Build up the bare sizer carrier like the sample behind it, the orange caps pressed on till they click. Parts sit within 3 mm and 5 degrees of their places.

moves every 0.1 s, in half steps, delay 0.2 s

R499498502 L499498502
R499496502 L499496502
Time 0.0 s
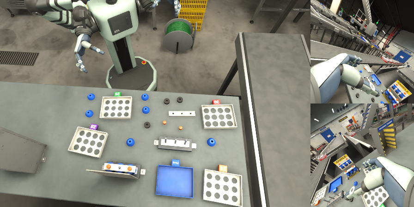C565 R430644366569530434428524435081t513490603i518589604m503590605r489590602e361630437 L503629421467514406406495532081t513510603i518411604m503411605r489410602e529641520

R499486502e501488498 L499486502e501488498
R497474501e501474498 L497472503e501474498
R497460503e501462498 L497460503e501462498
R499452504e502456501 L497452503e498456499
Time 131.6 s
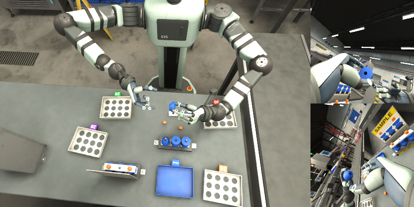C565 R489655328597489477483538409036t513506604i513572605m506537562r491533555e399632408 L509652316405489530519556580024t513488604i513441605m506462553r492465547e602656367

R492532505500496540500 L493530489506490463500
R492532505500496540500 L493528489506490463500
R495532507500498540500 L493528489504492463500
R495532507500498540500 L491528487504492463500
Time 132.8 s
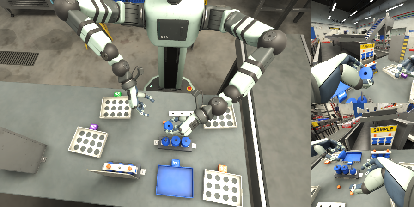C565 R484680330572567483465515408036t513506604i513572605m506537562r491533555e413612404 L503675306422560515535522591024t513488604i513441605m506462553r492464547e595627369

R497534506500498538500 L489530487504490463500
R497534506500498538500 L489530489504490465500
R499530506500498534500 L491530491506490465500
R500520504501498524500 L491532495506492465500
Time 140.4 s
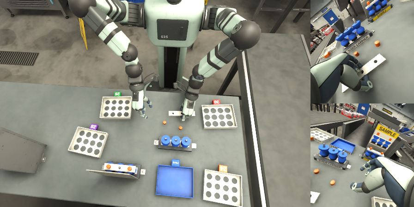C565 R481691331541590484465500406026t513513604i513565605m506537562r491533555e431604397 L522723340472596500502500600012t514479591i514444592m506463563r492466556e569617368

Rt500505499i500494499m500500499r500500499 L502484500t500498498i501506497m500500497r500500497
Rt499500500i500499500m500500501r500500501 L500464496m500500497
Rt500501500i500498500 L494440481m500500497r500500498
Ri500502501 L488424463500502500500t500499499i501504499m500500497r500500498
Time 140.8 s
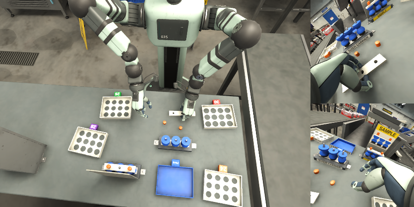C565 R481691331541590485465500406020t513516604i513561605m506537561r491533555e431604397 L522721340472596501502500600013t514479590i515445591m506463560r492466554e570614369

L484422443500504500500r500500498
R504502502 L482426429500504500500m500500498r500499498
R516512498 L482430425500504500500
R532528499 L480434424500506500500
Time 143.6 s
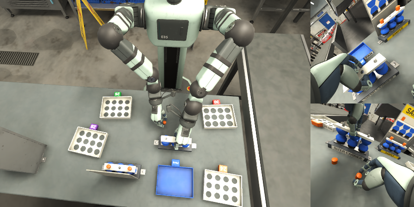C565 R500720328540590485465500406014t513521604i513558605m506537563r491534556e452622377 L511703301475597503509500600013t514479590i515445591m506463556r492465550e564616368

Rt500505500i500495500 Lt500499500i500501500
R500500502i500492500 L500500502t500501500i500499500
Rt500504500i500496500
Rt500504500i501496500 Lt500502499i500499499
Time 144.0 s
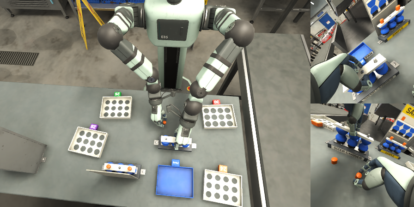C565 R500720328540590485465500407007t513525604i513553605m506537563r491534556e452622377 L511704300475597503509500600014t514480590i515443592m506463556r492465550e564616368

Rt500504500i501496500 L498496502t500502500
Rt500501499i500498499 L498484502t500504500i500497500
Rt500505498i500494498m500500498r500500498 L502468502t499507500i499492500m500500502r500500502
Rt501510496i501490496m500500497 L519452504494502499500t497508501i498490500m500500504r500501503
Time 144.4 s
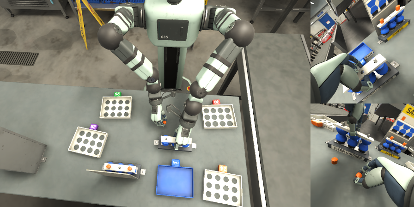C565 R500720328540590485465500407006t513526605i513552606m506537563r491534556e452622377 L511703300475597503509500600017t514482590i515442591m506463556r492465550e564615369

R500496504t501511497r500500497 L535444504485504496500t499505500m500500505r500501504
R500480504i502490497m500500497 L557458502477504492500t500502500
R504460500r500500498 L571480503471506491500i500499500m500500502r500500502
R514436482500494500500m500500497r500500498 L579494502469506491500
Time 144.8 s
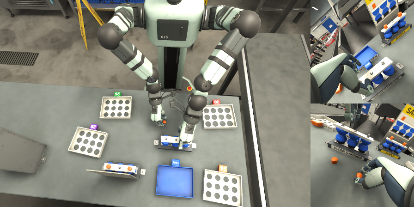C565 R500719329540590485465500406004t513527604i513550605m506537560r491534553e452621377 L518693300478597494512509599028t513489591i513433591m506463561r492466554e569608373

R526420465500488502500r500500498 L579496502467508491500m500500501r500500501
R541416449500484500500 L579496502467508491500
R550422440500482500500m500500497r500500498 L577496502469506491500
R557436430498480500500 L572496500471506491500
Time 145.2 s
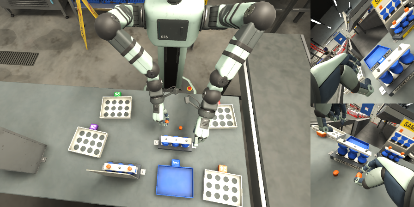C565 R506702320541590489473500404004t513527604i514550605m506537557r491534551e452613382 L537692299484594469519534592028t513489591i513433591m506464562r492466555e580606377

R560450423498480500500 L562498501475506493500
R558468425498482498500m500500498r500501498 L540498502483504496500
R553482432498484498500 L520498502490502497500
R534492456498490500500
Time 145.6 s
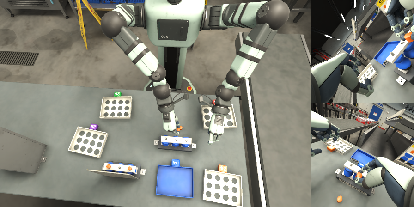C565 R519693304543590494486499401004t513527604i514550605m506537554r491534548e460615380 L548691299487588455523547585028t513489591i513433591m506463562r492466555e590608379

R516496478
R504496496500498498500t502510497m500501499r500501499
R498498502
L498498502
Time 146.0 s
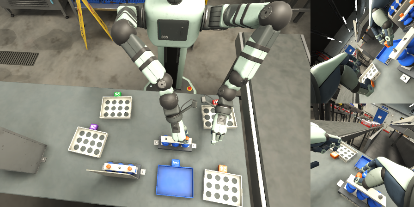C565 R523692299543590495490499400004t513527604i514550605m506537553r491535548e465619378 L548691299487588454524548585028t513489591i513433591m506463562r492466555e591608379

hold
hold
hold
R496498502
hold
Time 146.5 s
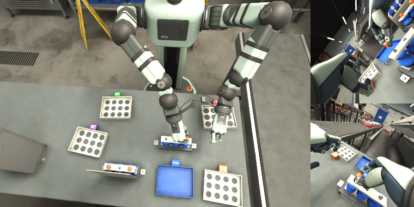C565 R523692299543590495490499400004t514527604i514550605m506538552r491535547e464619378 L549691299487588454524547585028t513489591i513433591m506463562r492466555e591608379

hold
R496498502
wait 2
R498506504500500502500
R498514504
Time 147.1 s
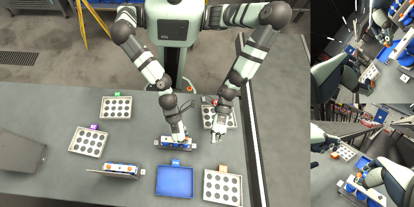C565 R522692299543590495490499400004t514527604i514550605m506538552r491535547e464619378 L549691299487588454524547585028t513489591i513433591m506463562r492466555e591608379

R498518504
R498516502
R498514502
R498512502
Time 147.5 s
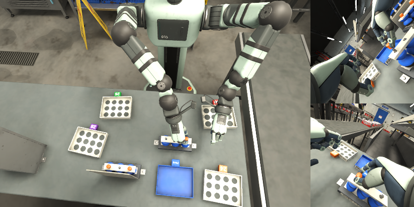C565 R522696299542590496490500400004t514527604i514550605m506538552r491535547e465621377 L549691299487588454524547585028t513489591i513433591m506463562r492466555e591608379

hold
R498502504t501508498i501492498r500501500
R498500504t500504499i500496499m500500501
Rt500503499i500497499m500499502r500500501
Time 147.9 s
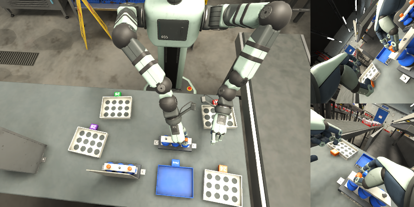C565 R522698299542590495490499400004t514527604i514550605m506538552r491536547e465622376 L549691299487588454524547585028t513489591i513433591m506463562r492466555e591608379

Rm500499503r500499502
hold
Rt500503499i500497499 L498498500
R498500502t500501500i500499500m500500499r500500499 L497498488
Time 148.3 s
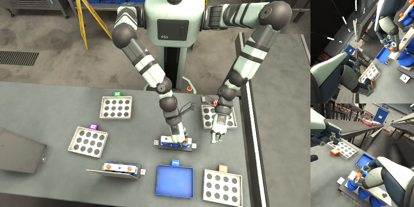C565 R522698299542590495490499400005t514527604i513551605m506537554r491535548e465622376 L549691299487588454524547585028t513489591i513433591m506463562r492466555e591608379

Rt500499500i500501500r500501499 L493498473
L491496453
Rt500499500i500501500 L492496445
Rt500499500i500501500 L494496458502500500500
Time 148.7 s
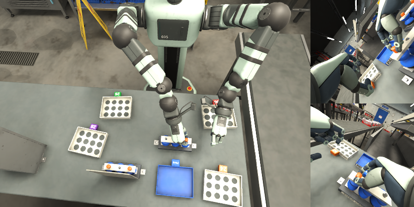C565 R523698299542590495490500400006t514526604i513553605m506537554r491536548e465622376 L548691294487588454524547585028t513489591i513433591m506463562r492466555e589610376

Rt500497500i500503500 L496498480
R498498504t500493500i500507500m500500502r500499502 L498496496
R498496504t500492500i500508500m500500505r500498505
R496482504t499494500r500498506
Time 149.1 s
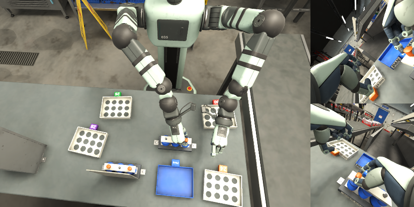C565 R522698299542590495490499400011t514523604i513556605m506537554r491536548e465622376 L547691286487589455524546585028t513489591i513433591m506463562r492466555e586612374

R497462506m499500505
R491442525i499502500m499500504r500500503
R483436546t500499500
R477480563
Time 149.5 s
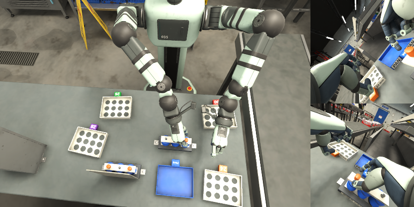C565 R522693300542590495490499400020t513517604i513562605m505537560r491534554e464617379 L547691286487589455524547585028t513489591i513433591m506463562r492466555e586612374

R475538571m500500501
R477576569500500498500
R480586560
R485584544502500498500e484540478
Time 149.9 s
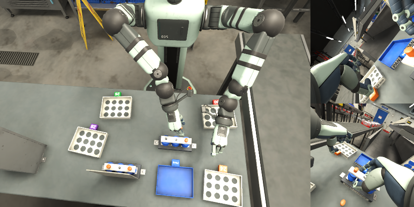C565 R517696315543590495490499400021t513516604i512563605m505537562r491534555e457613381 L547691287487588455524547585028t513489591i513433591m506463562r492466555e586612374

R489574529e491546475
R494550515
R499526506
hold
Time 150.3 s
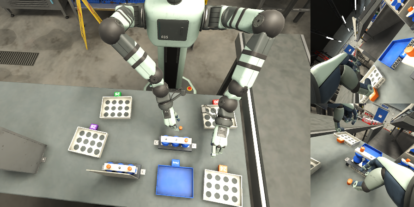C565 R515710321544590496490500401021t513516604i512563605m505537562r491534555e454620378 L547691286487589455524547585028t513489591i513433591m506463562r492466555e586612374

hold
R498498502
hold
hold
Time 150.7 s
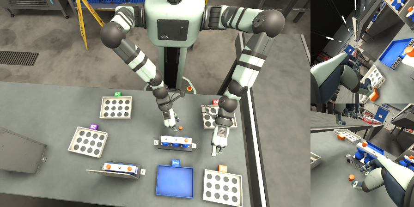C565 R515712321544590496490500400021t513516604i512563605m505537562r491534555e455621377 L547691286487588455524547585028t513489591i513433591m506463562r492466555e586612374

hold
R504508502t500503500i500496500
R508518501t500502500i501497500
R512526499t500506499i501493499m500500499r500500499
R514528499t500501500i500497500m500500501r500500501
R512524499t500501500i500498500m500500501
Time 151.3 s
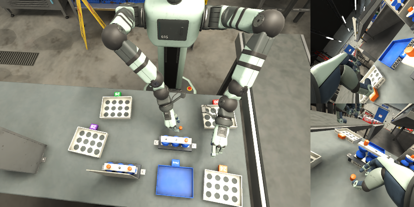C565 R517716321544590496490500400015t513520604i513558605m505537562r491534555e457623376 L547691286487588455524547585028t513489591i513433591m506463562r492466555e586612374

R508516501t500504500i500495499m500500499r500500499
R504506502t500501501i499500500m501500500r500499500
R500502504t500502500i500497500m500500499
Rt500498500i500503500m500500501r500500501
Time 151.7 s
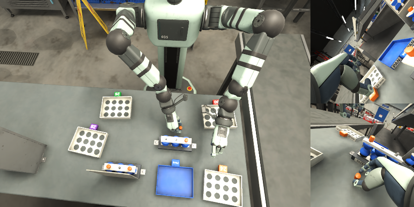C565 R519719320544590496490500400012t513522604i513556605m506536562r491534555e459627374 L547691286487588455524547585028t513489591i513433591m506463562r492466555e586612374

Ri500502500
hold
hold
Rt500501500i499500500
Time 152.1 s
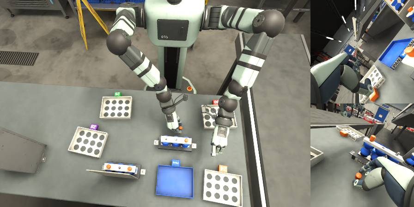C565 R519720321544590496490500400014t513520604i513558605m505536563r491534556e459627374 L547691286487588455524547585028t513489591i513433591m506463562r492466555e586612374

R498500502t500505500i500496500
Rt499508500i500493500
Rt500501500i501496500
Rt500504499i500495499m500500499r500500499
R500496502t501509498i501491498m500500497r500500497
R498482502t501512497i501490497
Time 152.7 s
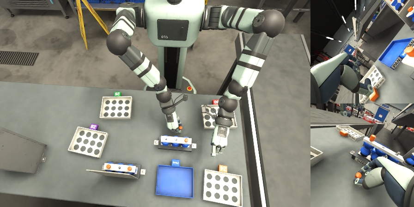C565 R519720321544590496490500400007t513525604i513553605m505536563r491534556e459627374 L547691286487588455524547585028t513489591i513433591m506463562r492466555e586612374

R496464500t501510497m500500497
R487440491500502500500t501510497i502490497m500500497r500500498
R476420480500504500500r500500498
R465412472500506500500t500506499i501494498m500500497r500500498
